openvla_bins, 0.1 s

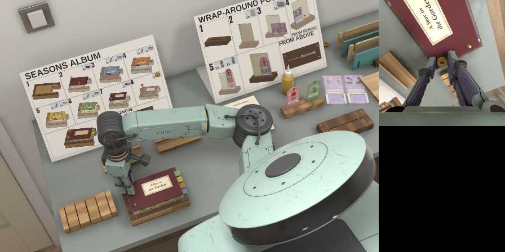R -176 166 1539, 9 65 76, -19 76 -63, 24. Base. Camera 1337, -9 -65 -76

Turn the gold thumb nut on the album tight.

128 128 128 128 127 127 28 128 128 128
